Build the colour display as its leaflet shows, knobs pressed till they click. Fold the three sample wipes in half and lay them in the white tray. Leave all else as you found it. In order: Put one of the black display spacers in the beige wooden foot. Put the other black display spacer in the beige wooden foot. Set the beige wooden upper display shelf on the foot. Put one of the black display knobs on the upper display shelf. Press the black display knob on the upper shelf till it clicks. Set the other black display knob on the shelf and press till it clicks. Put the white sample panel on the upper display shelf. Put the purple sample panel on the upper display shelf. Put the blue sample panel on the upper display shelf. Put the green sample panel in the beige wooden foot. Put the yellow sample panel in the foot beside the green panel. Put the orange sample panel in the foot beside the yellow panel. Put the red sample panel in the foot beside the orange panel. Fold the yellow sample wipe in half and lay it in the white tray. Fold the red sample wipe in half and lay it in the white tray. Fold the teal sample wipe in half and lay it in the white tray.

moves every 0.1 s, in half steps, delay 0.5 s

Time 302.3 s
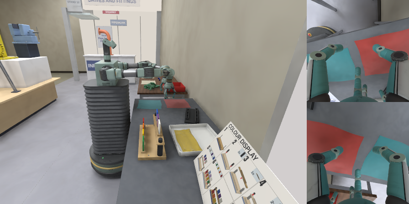C522 R545629606500600500402500519082t500451647i542525647m457525647e494560558 L541629656500600500594500533082t500549647i542476646m458476647e483565697

R500550494 L502550496
R498538498 L498538498
R496528500 L496528500
R496516500 L496516502
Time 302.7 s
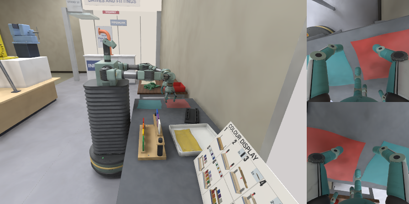C522 R547640603500600500402500521082t500451647i542525647m457525647e494567558 L544640653499600500594501533082t500549647i542476646m458476647e484572690

hold
hold
hold
hold
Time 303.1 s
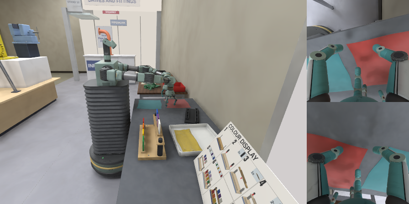C522 R548647602500600500402500521082t500451647i542525647m457525647e494572559 L545647652500600500594500533082t500549647i542476646m458476647e484576688

hold
hold
R496496502 L494496502
hold
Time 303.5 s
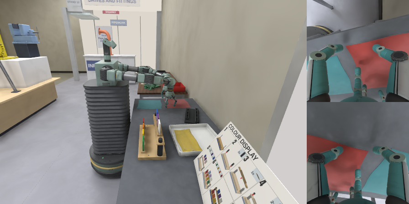C522 R548650602500600500402500521082t500451647i542525647m457525647e493573559 L545650652500600500594500533082t500549647i542476646m458476647e484577688

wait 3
R498502502 L496502502
R498510502 L496512502
R496520502 L496520502
R496522500 L496524500
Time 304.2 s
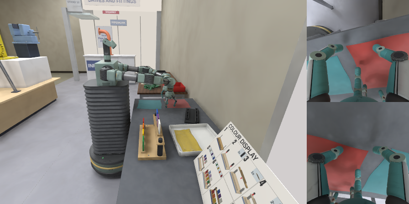C522 R548650602500600500402500521082t500451647i542525647m457525647e493573559 L544649652500600500594500533082t500549647i542476646m458476647e484577688

R496520500 L498522500
R496516500 L496516500
R496514498 L496514502
R496510498 L496512502502500500500
R498508498 L496508500
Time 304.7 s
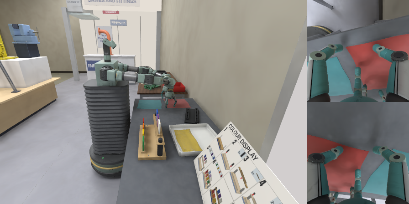C522 R548651602500600500402500521082t500451647i542525647m457525647e493574560 L544651653500600500594500533082t500549647i542476646m458476647e484578688

hold
hold
L496506502i500499501m499500501
hold
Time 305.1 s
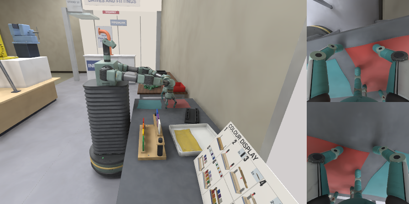C522 R548653602501600501402500521082t500451647i542524646m457524647e493576560 L544653653500600499594500533082t500549647i542476646m458476646e484580687

Lm498500501
Li501499501
Rt500499500
hold
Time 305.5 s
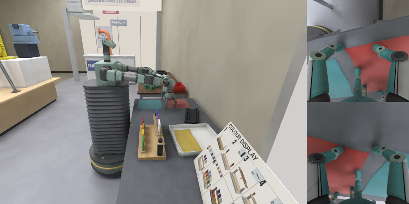C522 R548653602500600501402500521082t500451647i542525646m458525646e493576561 L544653653500600500594500533082t500549647i542476647m458475646e484580687

Li502499500
hold
R496506500t500508500i493496500m507496500 L496506498t500492500i493504500m507504500
R496506504t500512500i490494500m510494500 L496506494t500488500i490506500m510506500
R495506508t500512500 L497506490t500488500m510506500
R495506510t500512500i490494500m499500500 L497506490t500488500i489506500m499500500
R495508510t500513500i490494500 L497506490t500487500i489506500
R495508512t500507498i492496498m509493498 L497506488t500491498i490505497m510508498
R493506515t500522492i476486490m529481491 L495506484t500477492i475515488m530520490
